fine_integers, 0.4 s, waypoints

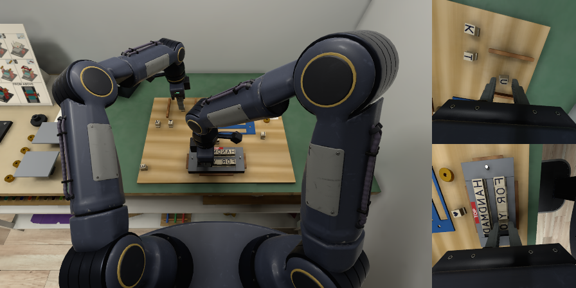R 373 30 877, 0 0 -100, -100 0 0, 17. L 631 139 874, 0 0 -100, 99 13 0, 33. Base. Head 0 58. Camera 43 1 1496, 54 0 -84, 0 -100 0
37268,2958,87660,22242,-22157,19,1686,63147,13932,87375,20723,23576,-23,3283,0,0,0,2,10037

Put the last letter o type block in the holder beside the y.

37268,2558,86860,22237,-22155,17,0,63147,13932,85375,20780,23535,-24,3284,36,61,6,66,10036
